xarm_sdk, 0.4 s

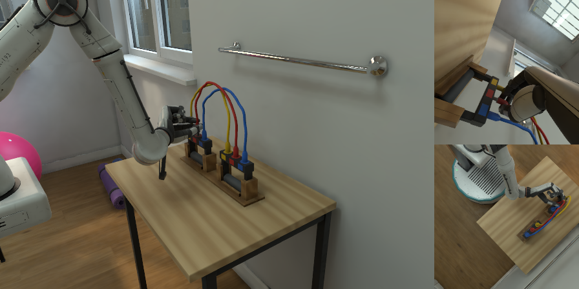R 716 43 162, 100 2 -9, -1 99 12, 7, tips 21 49 177, 34 79 178, 10 77 178, -14 61 80, -31 60 72. Base. Camera 113 -888 550, 55 74 -39, 79 -61 -4
arm.set_servo_cartesian([716.0, 42.9, 162.0, 127.8, 81.1, 128.8])
arm.set_gripper_position(46)
arm.move_thumb(21.4, 49.4, 176.6)
arm.move_index(34.3, 79.3, 178.5)
arm.move_middle(10.1, 76.7, 177.8)
arm.move_ring(-14.2, 60.9, 79.7)
arm.move_little(-31.2, 59.9, 72.1)
base.move(0.0, 0.0, 0.0)

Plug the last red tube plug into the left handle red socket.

arm.set_servo_cartesian([717.9, 43.7, 161.3, 118.7, 80.9, 119.8])
arm.set_gripper_position(0)
arm.move_thumb(25.5, 84.3, 162.6)
arm.move_index(30.2, 61.8, 171.6)
arm.move_middle(7.9, 60.7, 169.6)
arm.move_ring(-14.3, 61.2, 79.4)
arm.move_little(-30.6, 59.8, 72.0)
